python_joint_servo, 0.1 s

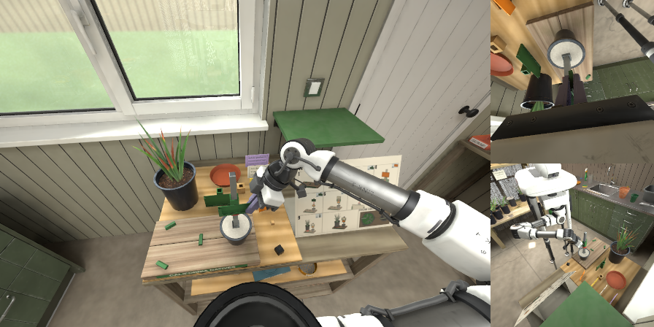R joints 78 99 -80 134 -55 72 127, 545 46 242, -13 46 -88, -96 -28 -1, 7. Torso joints 684. Base. Head 9 42. Camera 252 13 683, 73 12 -67, 16 -99 0
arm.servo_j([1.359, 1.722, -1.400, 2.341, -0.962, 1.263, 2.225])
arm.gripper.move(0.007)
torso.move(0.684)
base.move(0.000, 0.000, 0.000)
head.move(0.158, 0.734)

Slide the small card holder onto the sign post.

arm.servo_j([1.359, 1.716, -1.424, 2.348, -0.984, 1.248, 2.223])
arm.gripper.move(0.000)
